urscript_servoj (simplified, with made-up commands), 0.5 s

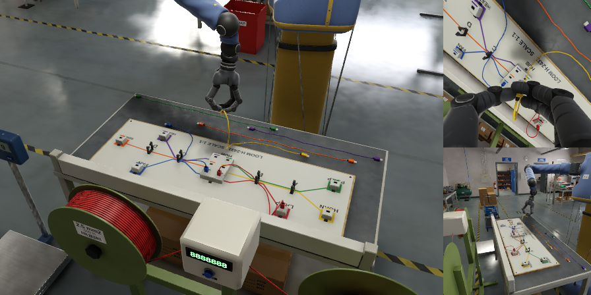R joints 96 60 -117 125 -68 -26 35, 641 -379 250, 27 -9 -96, -41 89 -20, 0, tips 0 -13 160, 15 -1 156, -15 17 162. Torso joints 923. Base. Camera 1975 -197 1184, -76 -10 -64, -13 99 0
servoj([1.6807, 1.0549, -2.0393, 2.1779, -1.1837, -0.4582, 0.6139])
rq_move(255)
set_thumb([0.000, -0.013, 0.160])
set_index([0.015, -0.001, 0.156])
set_middle([-0.015, 0.017, 0.162])
set_torso([0.923])
set_base([0.000, 0.000, 0.0000])

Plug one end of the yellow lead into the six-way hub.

servoj([1.5924, 0.8607, -2.0007, 2.1308, -1.0936, -0.6787, 0.9930])
set_thumb([0.000, 0.006, 0.147])
set_index([0.015, -0.008, 0.151])
set_middle([-0.015, -0.008, 0.148])
